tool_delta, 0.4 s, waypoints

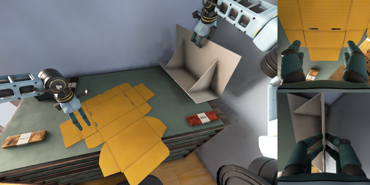R 322 263 587, 23 91 36, 87 -35 34, 0, tips 19 -7 130, 19 6 130, -19 6 131, -19 -7 131. L -283 471 275, 0 100 0, 59 0 -81, 112, tips 19 66 131, 19 -66 131, -19 -66 131, -19 66 131. Base. Head -12 48. Camera 1364, 0 74 67, 100 0 0

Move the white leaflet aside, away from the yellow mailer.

R494513524499502496500t500513493i500477487m500477486r500523486 L500500500 B500500500
